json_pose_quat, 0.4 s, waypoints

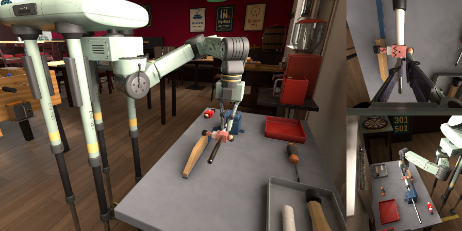R 610 -4 902, 0 0 -100, 100 0 0, 7. Base. Camera 700 -639 1177, -39 85 -36, 91 41 -1
{"arm": {"position": [0.610, -0.004, 0.902], "rotation": [0.000, -0.705, -0.709, -0.002], "gripper": 0.007}, "base": [0.000, 0.000, 0.000]}

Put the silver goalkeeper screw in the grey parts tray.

{"arm": {"position": [0.731, -0.106, 0.908], "rotation": [-0.001, -0.820, -0.572, -0.003], "gripper": 0.005}}
